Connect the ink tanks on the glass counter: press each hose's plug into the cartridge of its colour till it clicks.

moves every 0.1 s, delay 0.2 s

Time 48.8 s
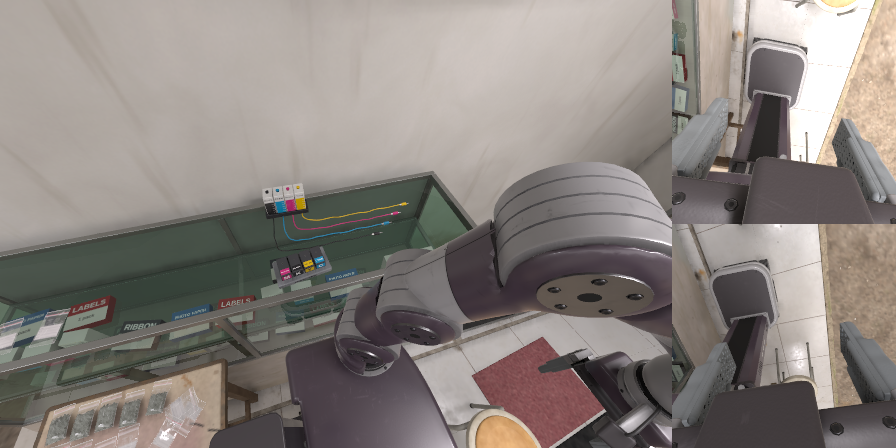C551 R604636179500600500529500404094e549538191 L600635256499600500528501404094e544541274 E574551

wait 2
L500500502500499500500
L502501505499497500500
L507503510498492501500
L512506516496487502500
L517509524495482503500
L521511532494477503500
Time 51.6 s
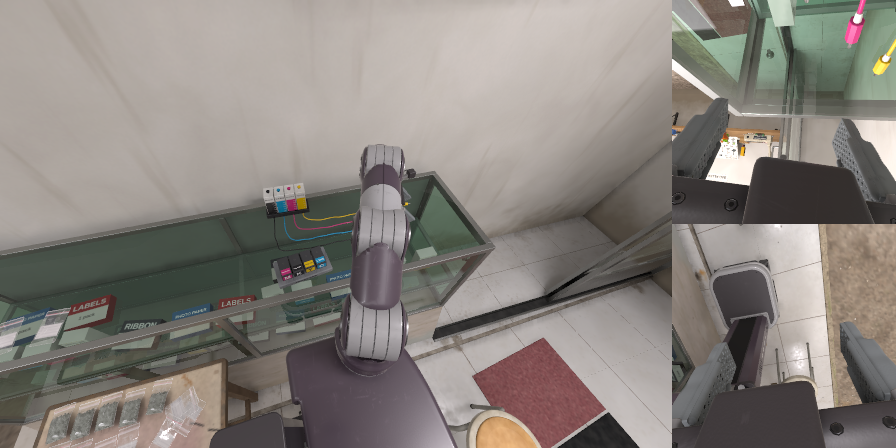C551 R604635178500600500528500404094e549537189 L567680408567574502500497600094e524591355 E574551

L476505509499490498500
L489501503
hold
L501499499
hold
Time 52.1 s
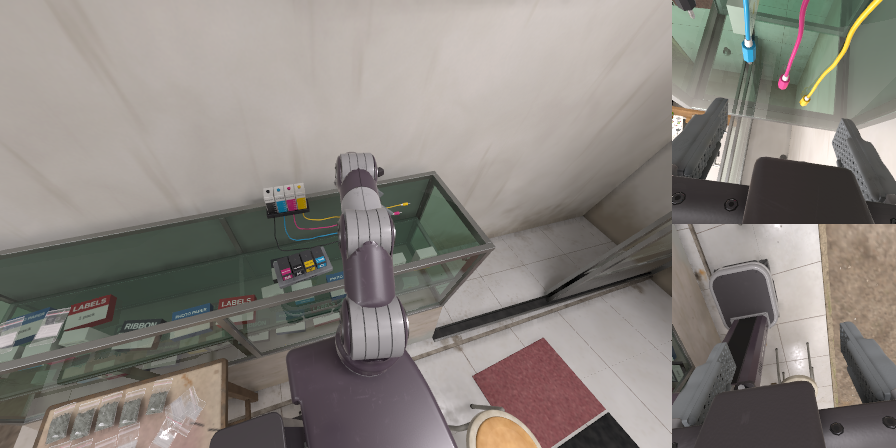C551 R604635178500600500528500404094e550537190 L550685416569570517476501597094e513596357 E574551

hold
hold
hold
L501498498
hold
hold
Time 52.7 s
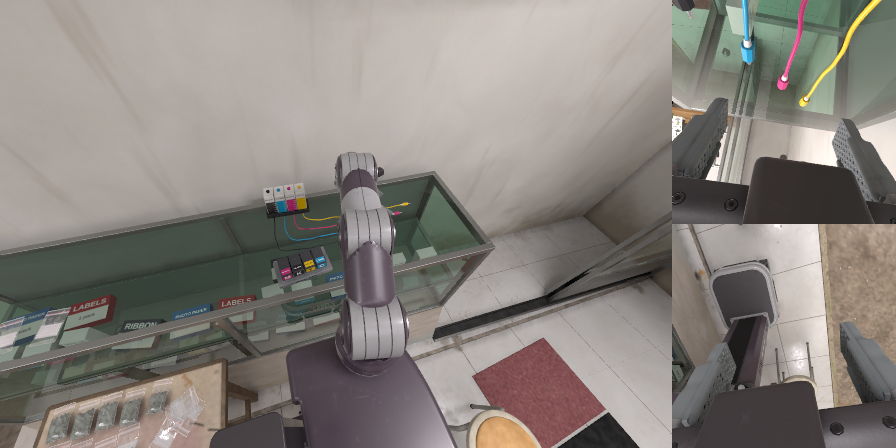C551 R604635178500600500528500404094e549537190 L550685416569571517476501597094e513596357 E574551

hold
L508506500501500500460
L516515502501500500460
L524523503500500500460
L527525505500501500477
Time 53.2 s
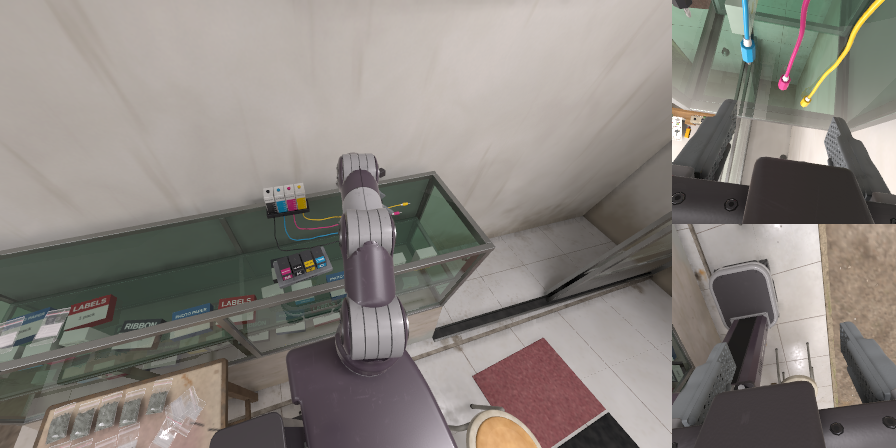C551 R604635178500600500528500404094e550537190 L552687417569571517476500597064e514596357 E574551

L524524504
L518521502
L509514501
L502507500
L500502499
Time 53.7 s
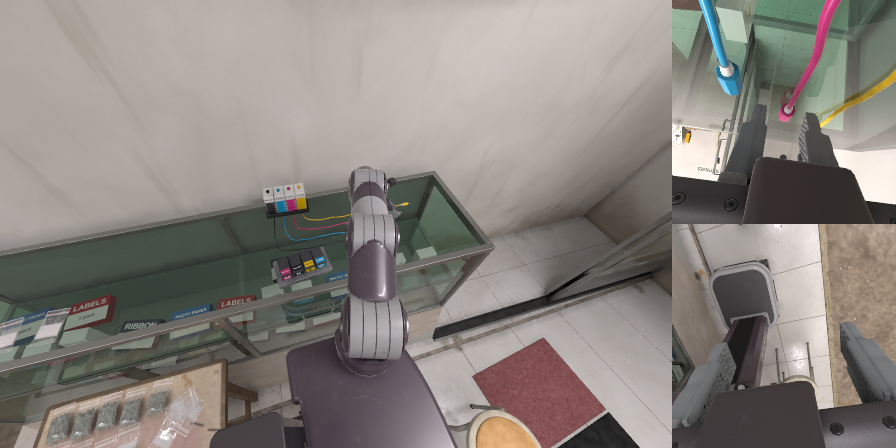C551 R603635178500600500528500404094e549537189 L563699419569571516477500597031e521609360 E574551

hold
hold
hold
L500502499500500501469
hold
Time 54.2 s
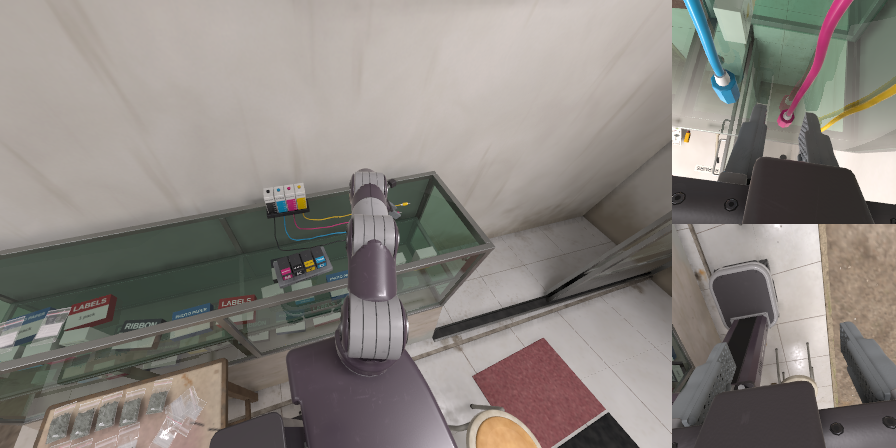C551 R604635178500600500528500404094e549537190 L564700419569570516477500597031e521611360 E574551

hold
hold
L499500500
L497490499500500504500
L493478498500501508500
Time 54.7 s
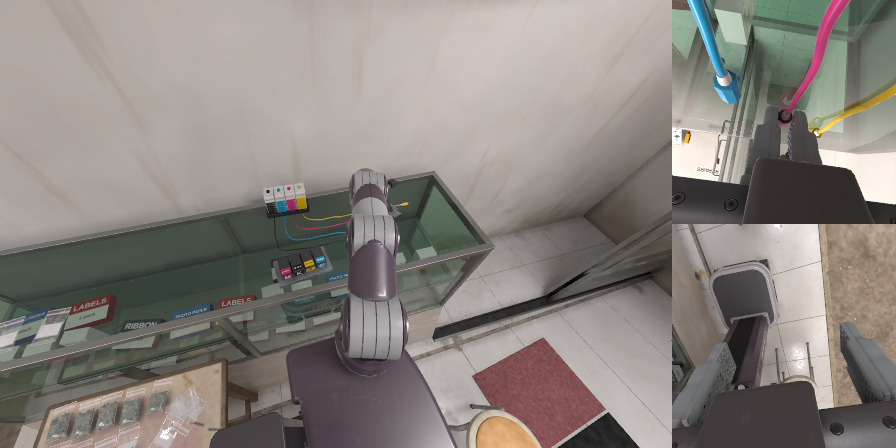C551 R604635178500600500528500404094e549537190 L564700419569571516477500597011e521611361 E574551

L486467493500502513500
L477465485499503516500
L466471477499504518500
L457481472499504519500
L452487470498504520500
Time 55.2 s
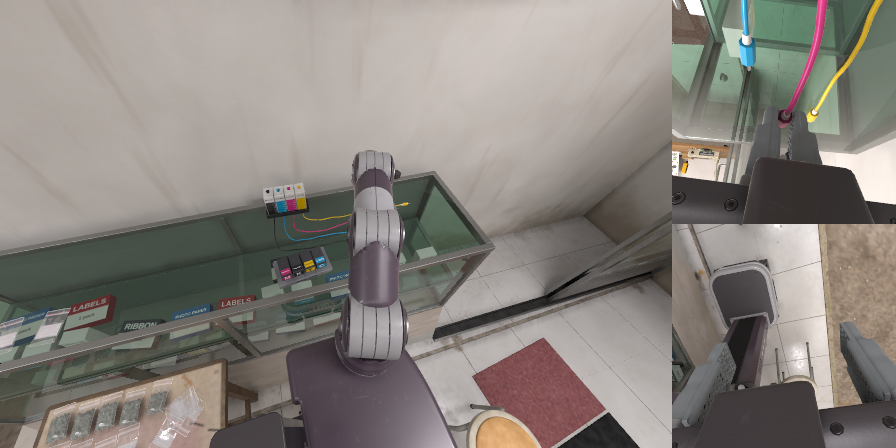C551 R604635178500600499528500404094e549537190 L556688415554583514480496598011e522595357 E574551

L451489470498504520500
L452489469498503520500
L453489468498503520500
L453489468498503520500
L453490468498504520500
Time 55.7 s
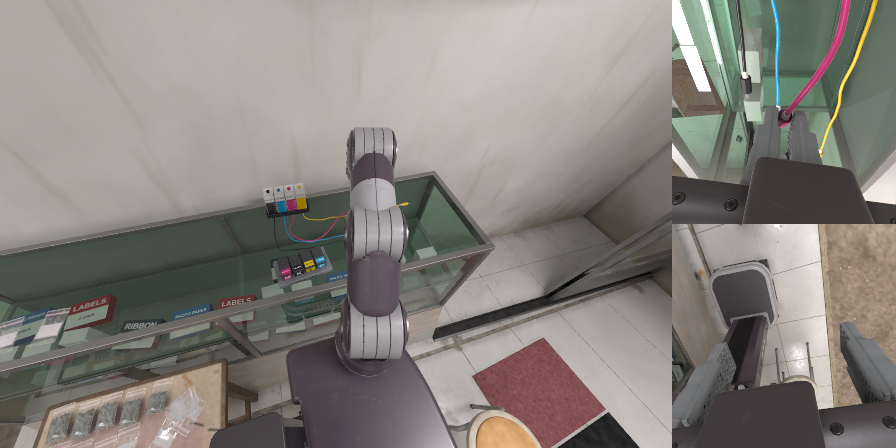C551 R604635178500600499528499404094e549537190 L532681401524596511489492599011e518576349 E574551

L453490469499504520500
L453490469499503520500
L454490468498503520500
L454490468498503520500
L454491469499503520500
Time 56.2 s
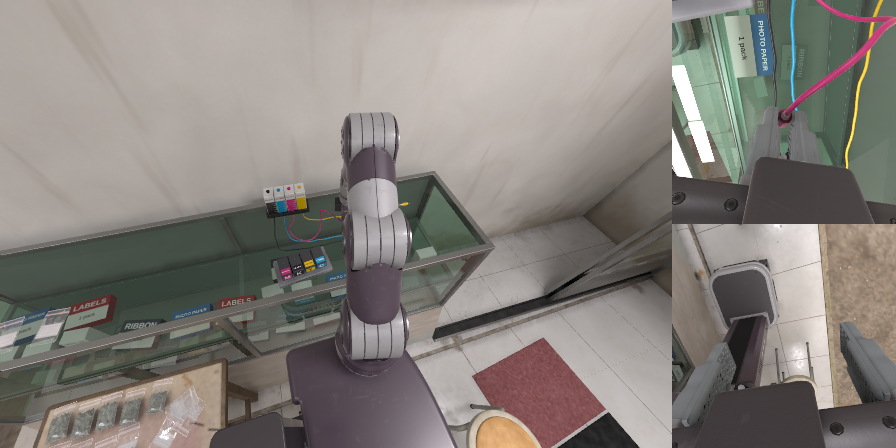C551 R604635178500600499528500404094e549537190 L508677385491599508498491600011e516564340 E574551

L455493470499503520500
L457496470499503520500
L458498471499502519500
L459501472499502518500
L460503473499503517500
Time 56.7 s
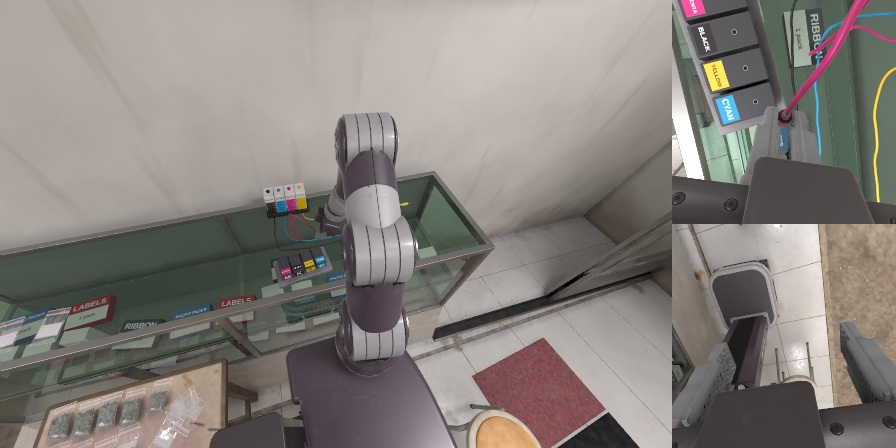C551 R604635178500600499528500404094e549537190 L485674370459591508507494600011e513560332 E574551

L462505474499503517500
L464506475500502516500
L470506479500502514500
L477504483500502511500
Re500499500 L487502490500501507500e497510495
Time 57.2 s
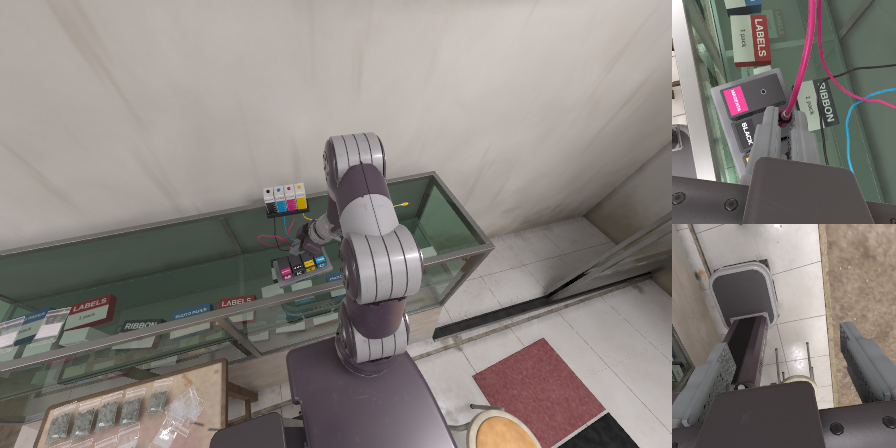C551 R604635178500600500528500404094e549537190 L466677357436576509512498599011e509566328 E574551

hold
hold
hold
hold
L500499499
hold
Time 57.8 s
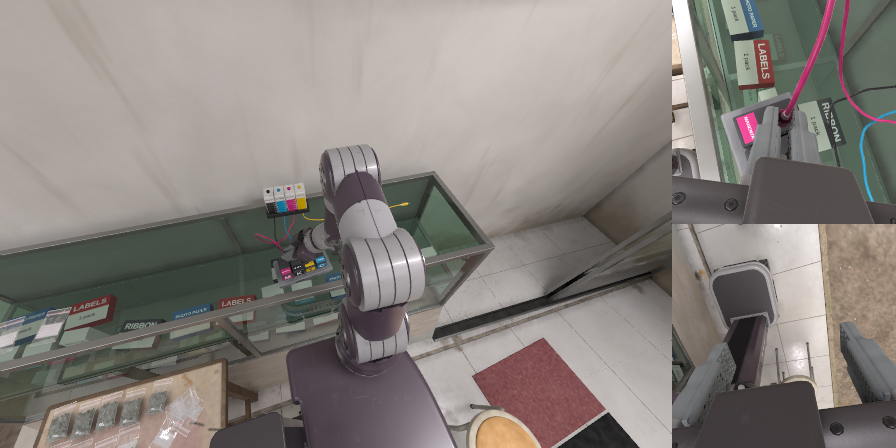C551 R604635178500600500528500404094e550537190 L461678353430571510514500599011e507571327 E574551

L499499499
hold
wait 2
L496505499501500500500
Re500499500 L492511499503500500500e494512496
Re501499500 L493512499e496513494
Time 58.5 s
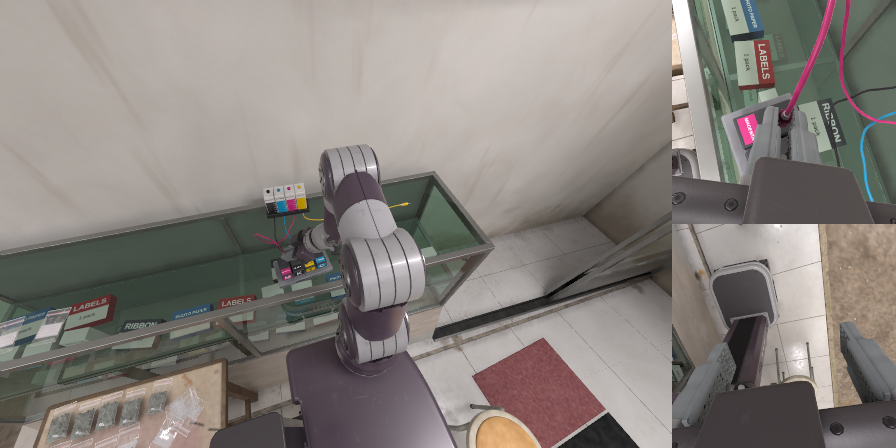C551 R604635178500600500528500404094e550537190 L461678353430571510514500599011e507571327 E574551

L497509499e498509497
Re499500500 L500507499e499507498
L501506499e500506499
Le500503499
hold
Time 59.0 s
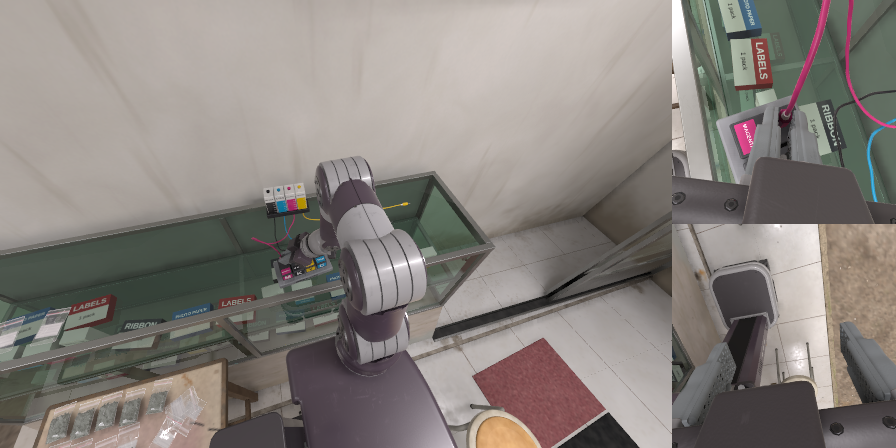C551 R604635178500600500528500404094e550537190 L458683353430571512514497599011e505576326 E574551

L500501499500500499500
hold
L500502499
L501505500
Re500499500 L501508500e500507499
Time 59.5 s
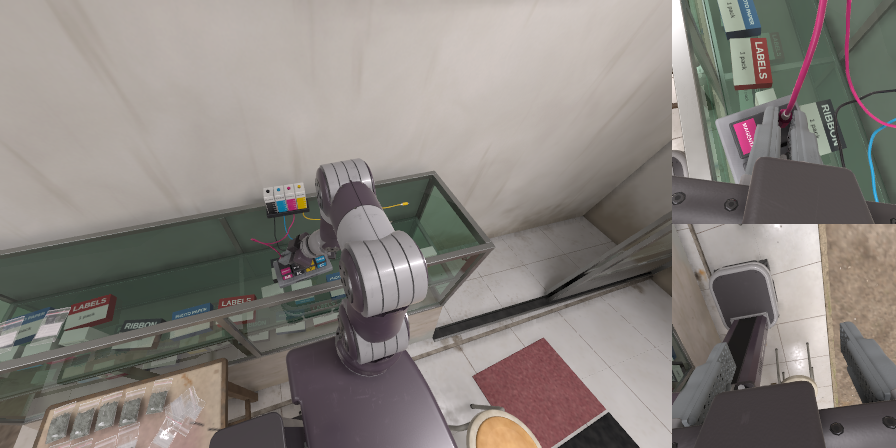C551 R604635179500600500528500404094e549537190 L458683353430571512514496599011e505577325 E574551

L501510500499500498500e499507499
Re500499500 L500512500499500496500e497508498
L500514500e496507499
Re499500500 L499516500499501495500e495509498
L499517500
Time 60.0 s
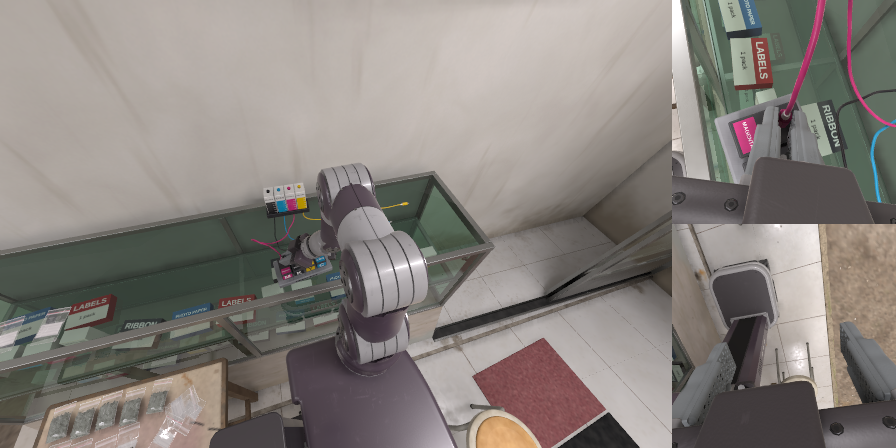C551 R603635179500600500528500404094e549537191 L458685354430570512513497599011e505579326 E574551

hold
hold
hold
hold
hold
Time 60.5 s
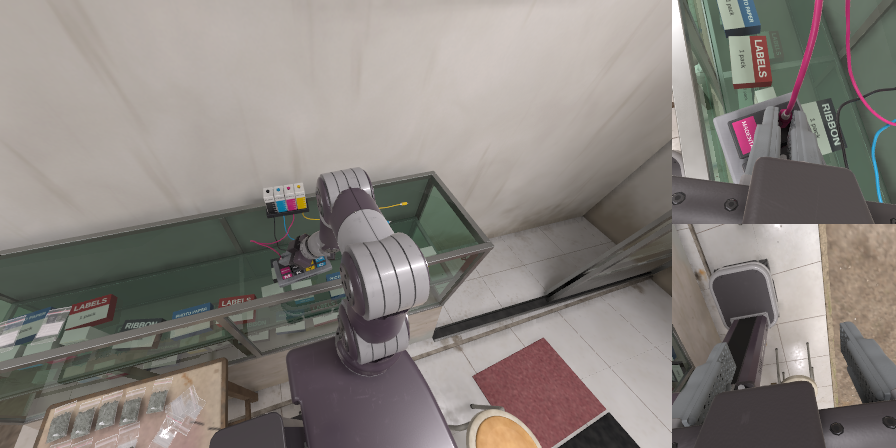C551 R603636179500600500528500404094e549537192 L457686355430571513514496599011e505580326 E574551

L500508499499500497500
L501504499499500498500
L501501499499500499500e502499496
Re499501500 L501499499499500500500e502501494
L501498499
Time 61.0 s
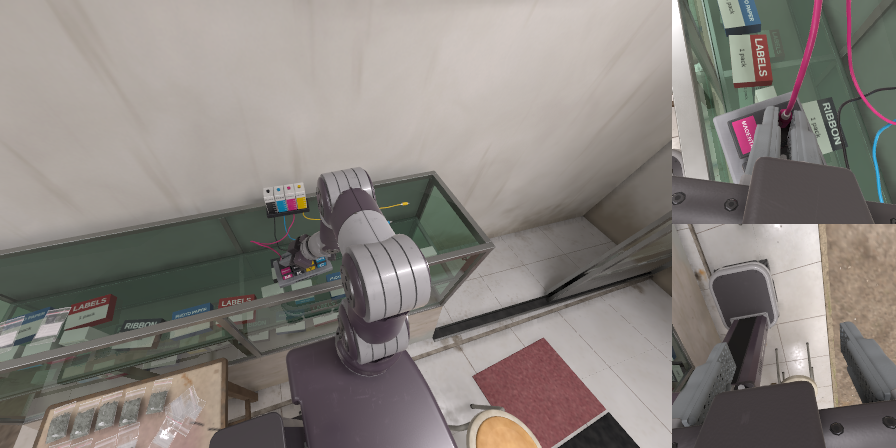C551 R604635178500600500528500404094e550537190 L458686353431571512514496599011e506580323 E574551

hold
hold
hold
L501498499500500500520
hold
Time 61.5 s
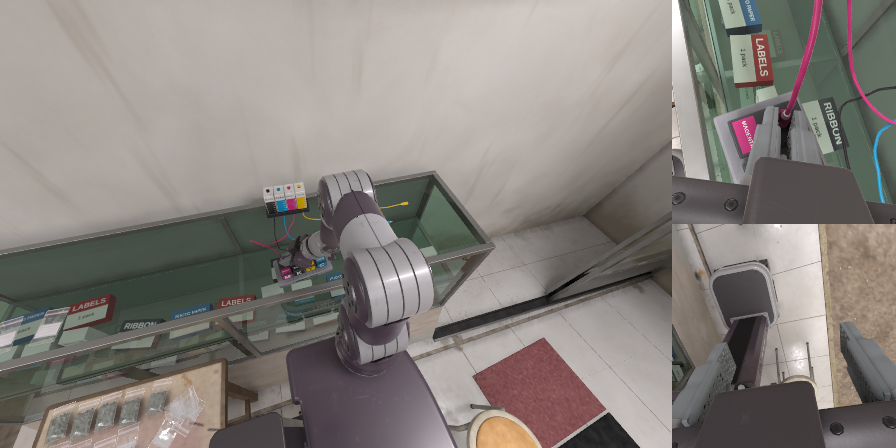C551 R604634178500600500528500404094e549537190 L458685353431571512514497599011e506580322 E574551

hold
hold
L505496499
L513489499500500499500
L522486502501499494500
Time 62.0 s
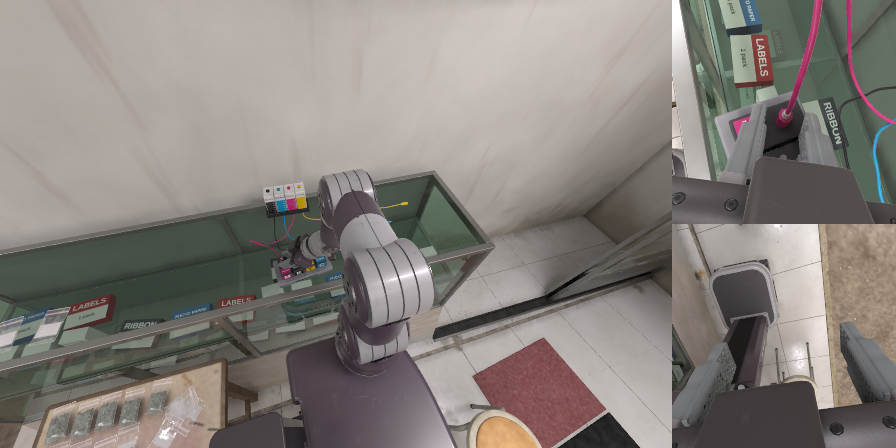C551 R604635178500600500528500404094e549537190 L459685353431571512514497599031e506579322 E574551

L528488507501498488500
L529492511500497484500
L527496513500496481500
L526499514500497480500
L526500515500497480500
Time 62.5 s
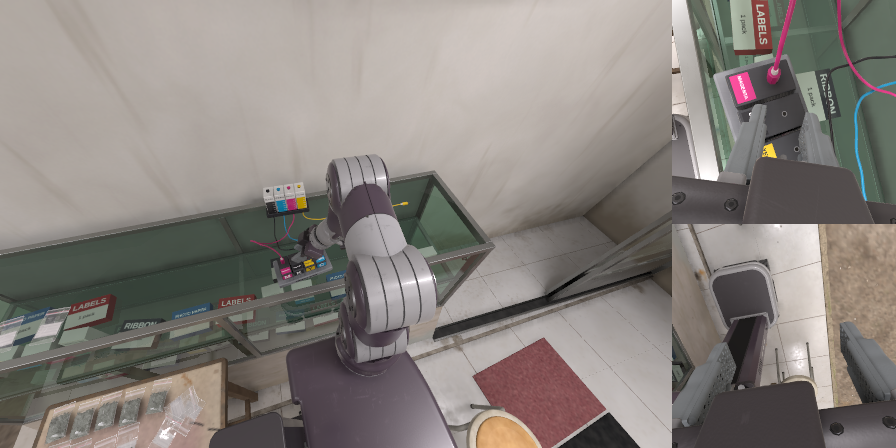C551 R603635179500600500528500404094e549537191 L471679356444582510510494599031e510571320 E574551

L527500514501497481500
L527500514501497481500
L527500514501497480500
L527501515501497480500
L527502515501497481500
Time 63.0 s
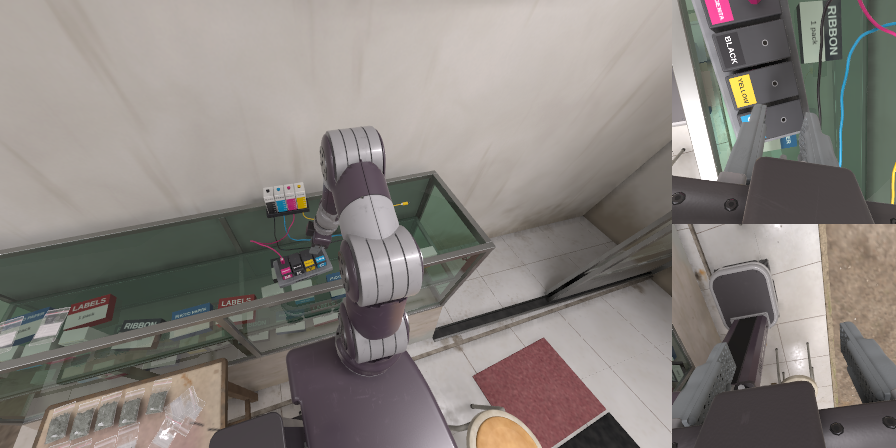C551 R604635178500600500528500404094e549537190 L485679364474596509501491600031e508563326 E574551

L526502514501497481500
L526502514501497481500
L527502515501497480500
L528502515501497480500e492511510
L528503515501497480500e492512512
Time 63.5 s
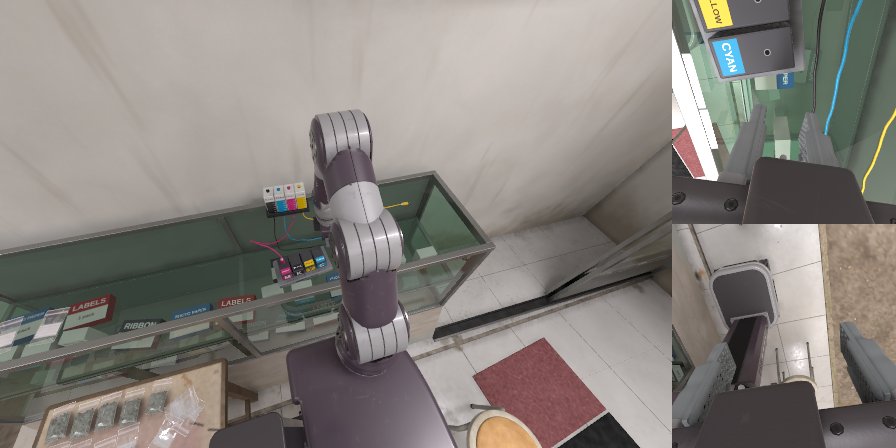C551 R604634178500600500528500404094e549537190 L498680371506599509492492599031e504561334 E574551

L527504516502497480500
L527504516502497480500
L527504515501497481500
L527505514501496481500
L526506514501496480500
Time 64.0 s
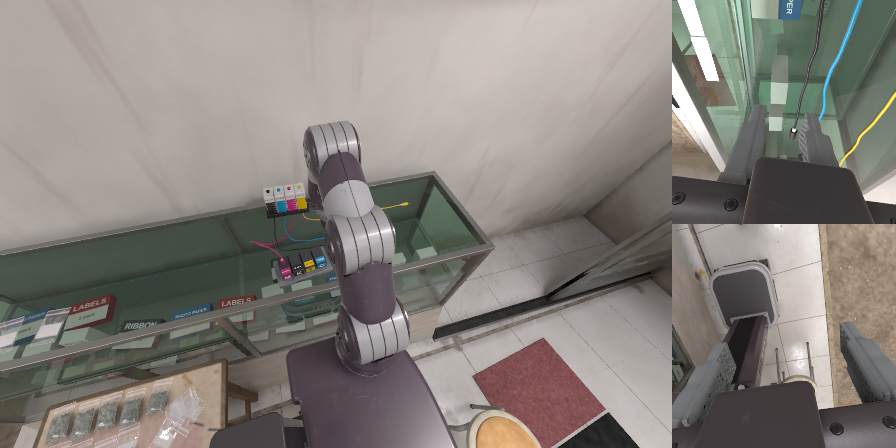C551 R604635178500600500528500404094e550537190 L513683379539591511484494599031e500569340 E574551

L525506515502497480500
L522505513502497483500
L517503510501497487500
L511501505501498491500
L505500501
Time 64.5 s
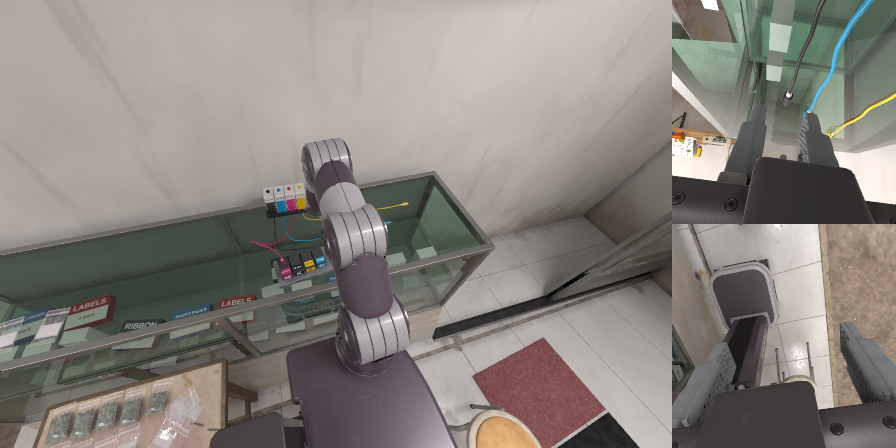C551 R604635178500600500528500404094e550537190 L525687387565575516477499597031e497581347 E574551

hold
hold
hold
hold
hold
L501500499
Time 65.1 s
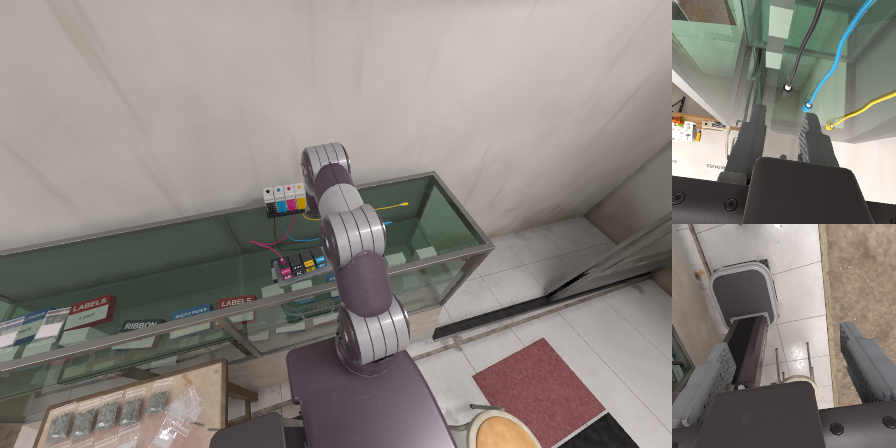C551 R604635178500600500528500404094e550537190 L527687388569571517476500597031e497584348 E574551

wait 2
L501499499
hold
L502500499
L509505501
L518512504
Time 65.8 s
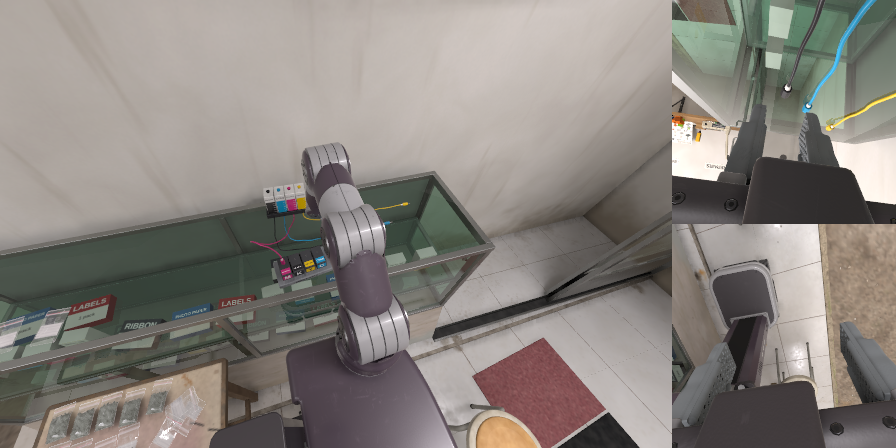C551 R604635178500600500528500404094e550537190 L527687388569571517476500597031e497584348 E574551

L527518507500501500500
L530521509
L527520507
L520517505
L510512502
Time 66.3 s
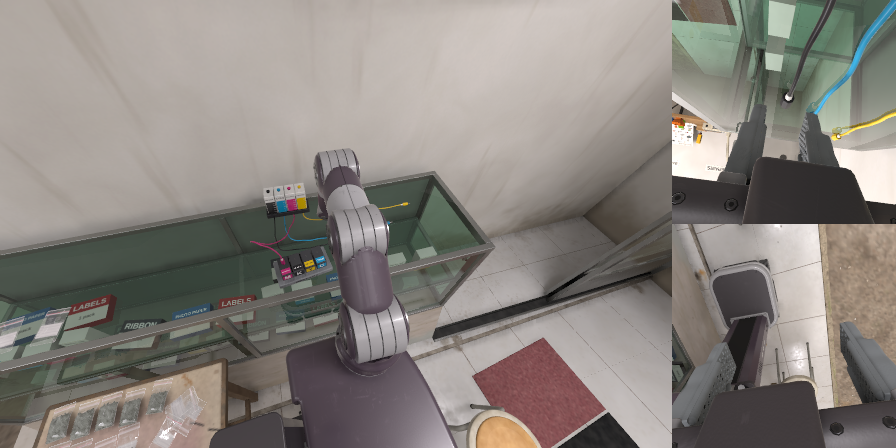C551 R604635178500600500528500404094e550537190 L537694391569571516477500597031e503591352 E574551

L503507500
L500503499
hold
hold
hold
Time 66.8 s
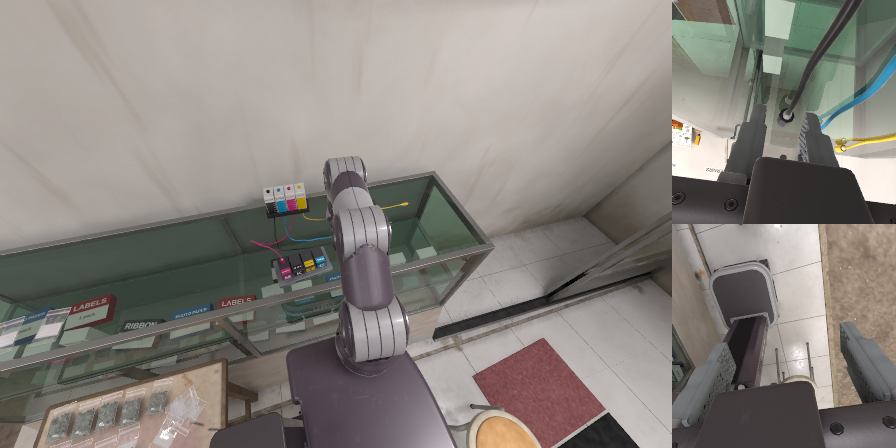C551 R604635179500600500528500404094e550537190 L542700393569571516477500597031e507596355 E574551

L500503499500500501468
hold
hold
hold
L499497501500500502500
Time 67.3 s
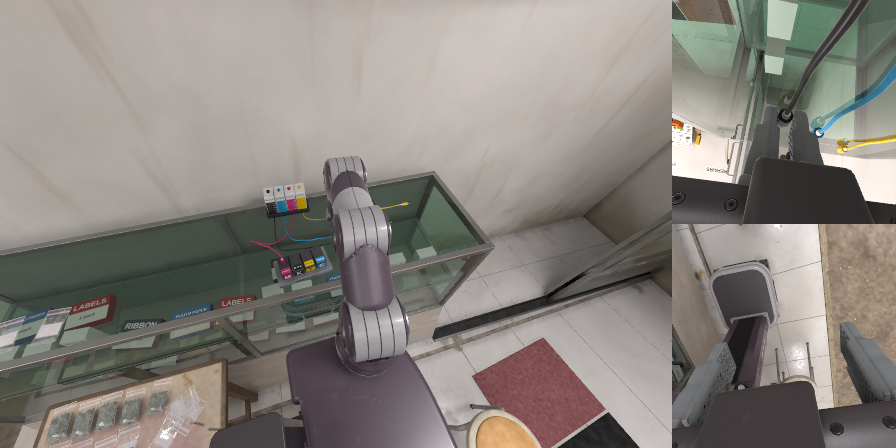C551 R604635179500600500528500404094e550537191 L542700393569571516477500597011e507596356 E574551

L497487501500501505500
L492475498500502510500
L486466493500503514500
L480467489499503516500
L474475486499503518500
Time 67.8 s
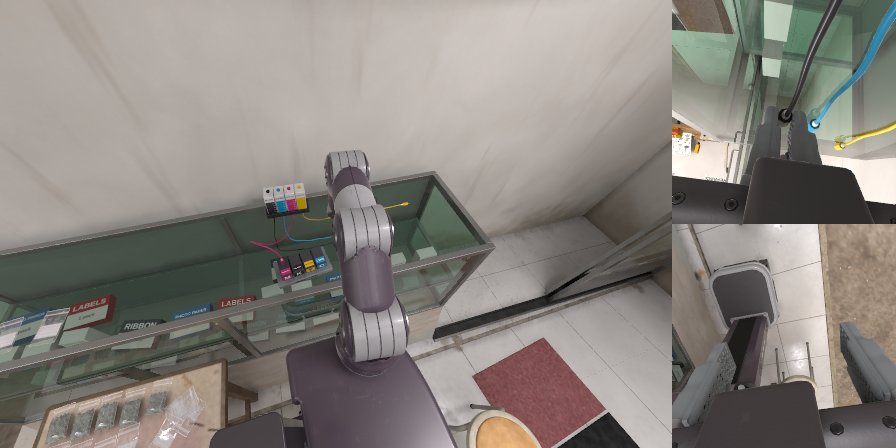C551 R604635178500600499528499404094e550537189 L541695392564576515478499598011e508589352 E574551

L469484485499504519500
L467488484498504520500
L467489484498503520500
L467490482499503520500
L467490482499504520500
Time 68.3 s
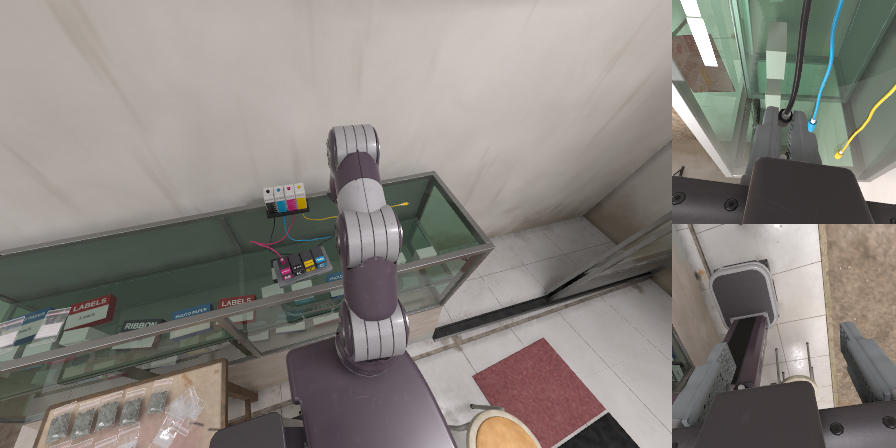C551 R604635178500600499528500404094e550537190 L527684386538592511485494599011e509571344 E574551

L468489481499504520500
L468489481498503520500
L468490482499503520500
L467491483499503520500
L468491483499503520500
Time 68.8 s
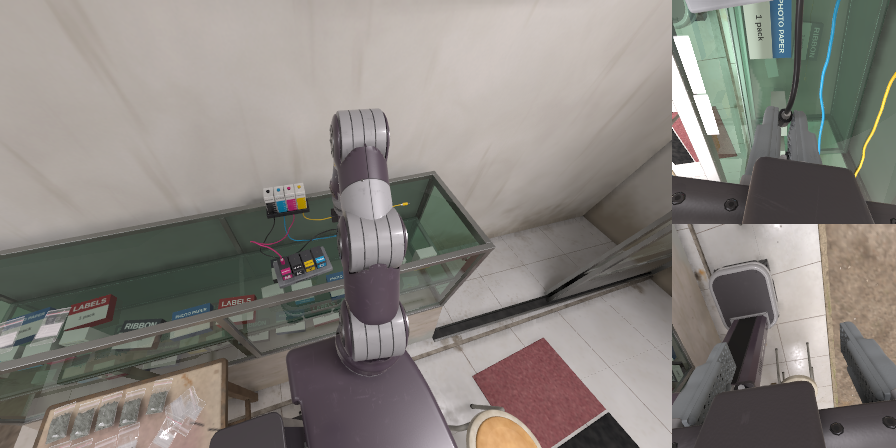C551 R604635178500600499528500404094e550537190 L510679377505600508494492600011e511561337 E574551

L468491483499503520500
L469493483499503520500
L470495483499503520500
L470497484499503519500
L471499484499503519500
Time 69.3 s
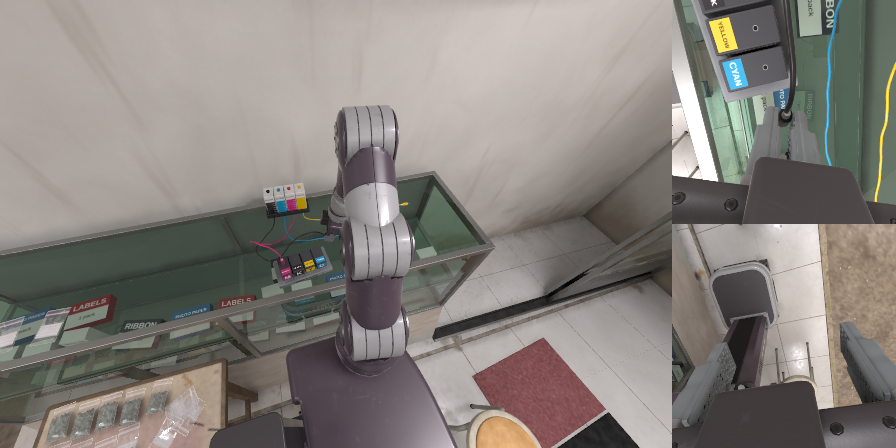C551 R604635178500600499528500404094e550537190 L494675369472596507503493600011e513558332 E574551

L472502484499503518500
L473504485500503518500e501515505
L474505486500503517500
L477505488500503515500
Re500500499 L481504490500502513500e500518500
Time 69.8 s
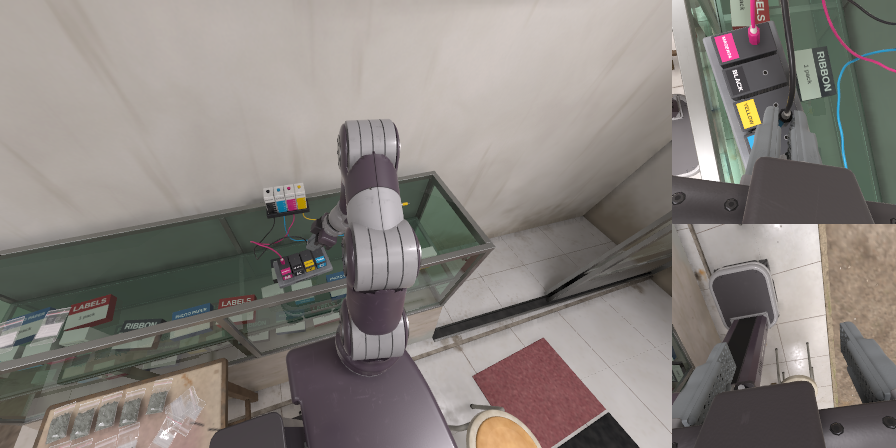C551 R604635178500600500528500404094e550537190 L479675361444583508510497599011e514563331 E574551

L488503492500501509500e500513498
L494501495e500506499
Le500501500
hold
hold
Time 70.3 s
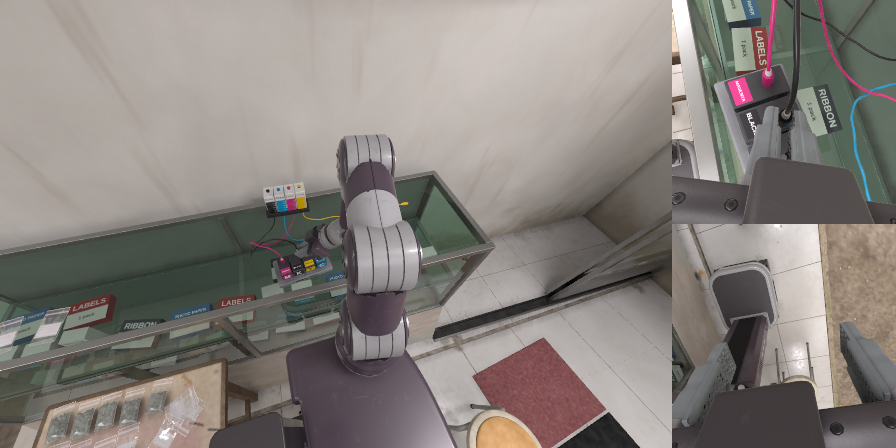C551 R604635178500600500528500404094e549537190 L471677356430571510514500599011e514569332 E574551

hold
L494505500
Re500499500 L489510500501500500500e492512498
Re500498500 L490511500e494513496
L496509500e497509498
Re500500500 L499507499e499508500
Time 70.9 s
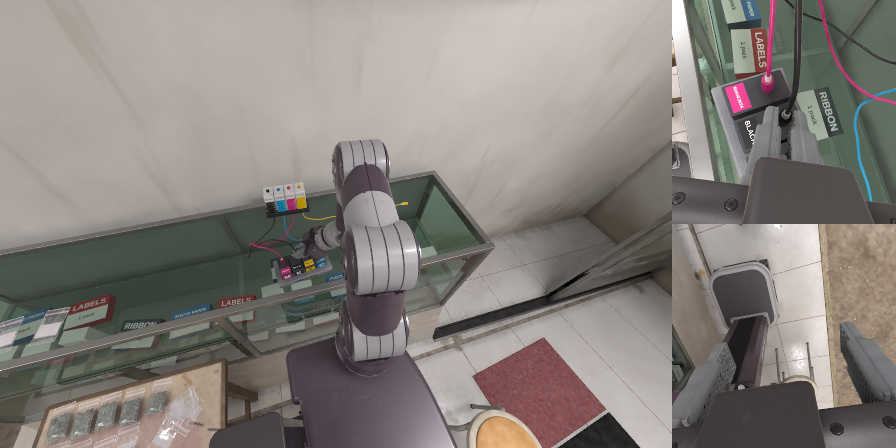C551 R604635178500600500528500404094e549537190 L468680357430571510513499599011e512572332 E574551

Re500499500 L500506500e500507499
L501503500
hold
hold
hold
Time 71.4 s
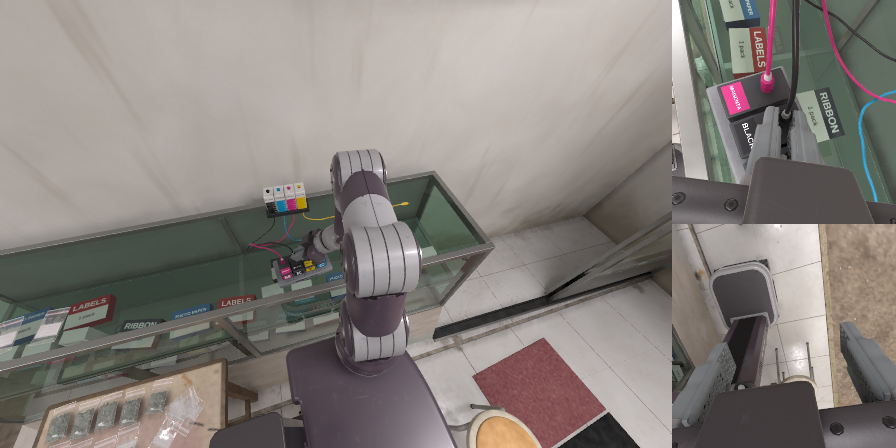C551 R604635178500600500528500404094e549537190 L467683357430570510514499599011e511576332 E574551

L501504499
L501508499
Re500499500 L501510499500500498500e498508498
L500510500499500497500e497507497
Re499501500 L500513500499500496500e496508498
L499515500499501495500e495508500
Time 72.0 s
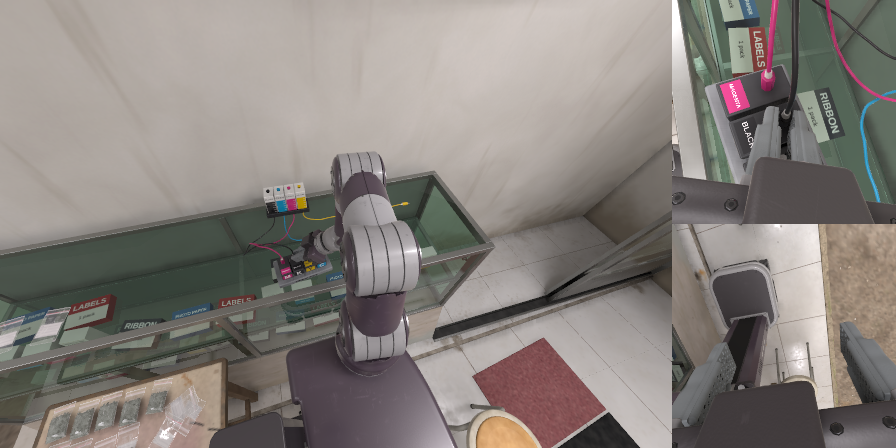C551 R603635179500600500528500404094e549537190 L467685357429570510513499599011e511578332 E574551

L499513500e495506500
Le497506500
L499512500
hold
hold
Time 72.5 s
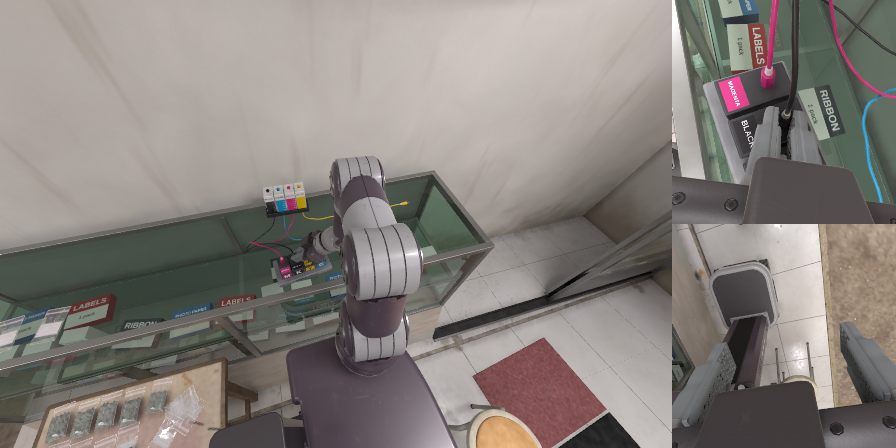C551 R603635179500600500528500404094e549537191 L467686358430571511514498599011e510579332 E574551

L499508500499500497500
L500504500499500498500
Re500499500 L500501499499500499500e501501494
L501499499500500500500e502500494
L501498499e501500498
Le501499500
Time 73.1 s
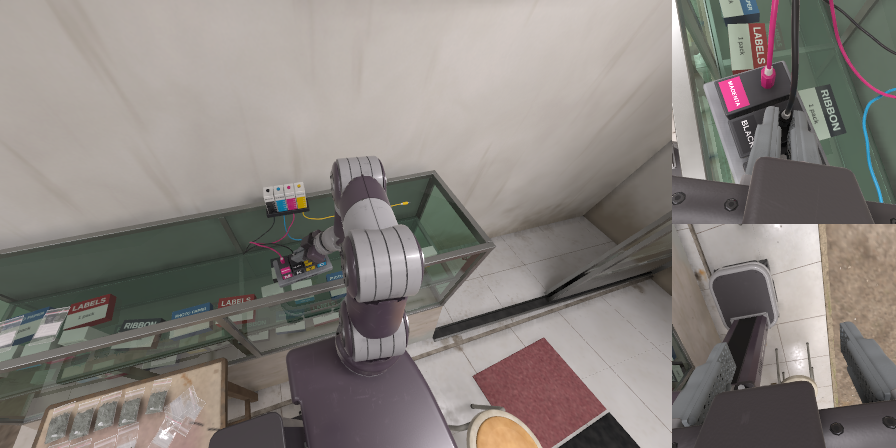C551 R604634178500600500528500404094e549536190 L468686357431571510514499599011e511579330 E574551

hold
L501498499500500501500
hold
hold
L501498499500500500522
